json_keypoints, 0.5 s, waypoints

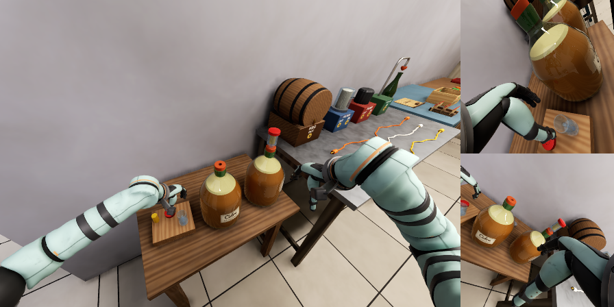R 385 -255 1041, 0 0 -100, 100 0 0, 81, tips 13 -10 103, 18 89 104, 3 90 105. L 541 106 843, 0 0 -100, -88 48 0, 53, tips 12 -6 105, 18 -72 106, 4 -72 106. Base. Camera 144 -15 1387, 77 -14 -63, -17 -99 2
{"right": {"points": [385.2, -255.4, 1161.5, 334.4, -255.2, 1041.7, 435.0, -255.1, 1041.2], "thumb": [12.6, -10.3, 103.3], "index": [17.8, 89.0, 104.3], "middle": [3.4, 89.6, 105.3]}, "left": {"points": [541.6, 106.0, 963.0, 509.2, 123.3, 843.0, 573.5, 88.5, 842.9], "thumb": [12.5, -6.4, 104.8], "index": [17.7, -72.0, 105.6], "middle": [3.7, -72.3, 105.7]}, "base": [0.0, 0.0, 0.000]}

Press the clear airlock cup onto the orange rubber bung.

{"right": {"points": [385.3, -255.6, 1161.4, 334.4, -255.4, 1041.6, 435.0, -255.3, 1041.1]}, "left": {"points": [540.6, 109.0, 908.6, 508.4, 126.4, 788.6, 572.7, 91.7, 788.5], "thumb": [12.4, -6.6, 104.8], "index": [17.9, -72.4, 105.5], "middle": [3.8, -72.9, 105.7]}, "base": [-0.1, 0.0, 0.000]}
